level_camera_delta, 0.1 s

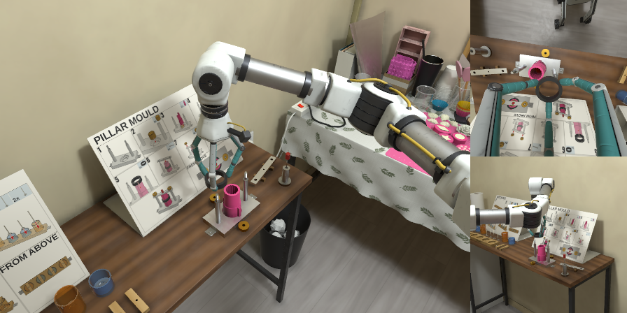R -46 635 653, -1 100 1, -90 0 -43, 52, tips 0 -31 199, 28 17 199, -28 17 199. Base. Camera 798, 0 65 76, 100 0 0

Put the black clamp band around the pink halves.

R536524515499515499486t500516497i478487493m522488494 B500500500
